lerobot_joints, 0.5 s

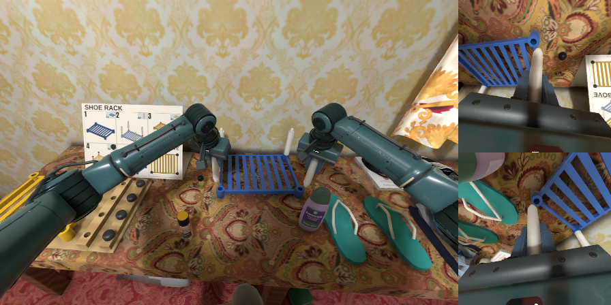R joints 68 31 -60 76 53 -96 70, 598 -234 151, 21 -13 -97, 56 83 1, 22. L joints 66 22 -61 83 52 -88 34, 589 88 161, 35 -10 -93, 28 96 0, 22. Torso joints 120. Base. Camera 116 7 562, 80 6 -60, 8 -100 0
{"right_j1.pos": 67.7, "right_j2.pos": 30.8, "right_j3.pos": -60.4, "right_j4.pos": 76.0, "right_j5.pos": 53.1, "right_j6.pos": -96.1, "right_j7.pos": 69.8, "right_grip.pos": 20, "left_j1.pos": 65.7, "left_j2.pos": 21.5, "left_j3.pos": -60.7, "left_j4.pos": 83.0, "left_j5.pos": 51.7, "left_j6.pos": -88.0, "left_j7.pos": 34.5, "left_grip.pos": 20, "t1.pos": 120.4, "forward.pos": 0.0, "left.pos": 0.0, "turn_left.pos": 0.0}

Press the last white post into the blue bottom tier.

{"right_j1.pos": 67.5, "right_j2.pos": 30.9, "right_j3.pos": -60.4, "right_j4.pos": 76.1, "right_j5.pos": 53.0, "right_j6.pos": -96.0, "right_j7.pos": 69.9, "right_grip.pos": 1, "left_j1.pos": 64.7, "left_j2.pos": 21.9, "left_j3.pos": -60.7, "left_j4.pos": 83.0, "left_j5.pos": 51.3, "left_j6.pos": -86.7, "left_j7.pos": 34.3, "left_grip.pos": 0, "t1.pos": 120.5, "forward.pos": 0.0, "left.pos": -0.1, "turn_left.pos": 0.0}
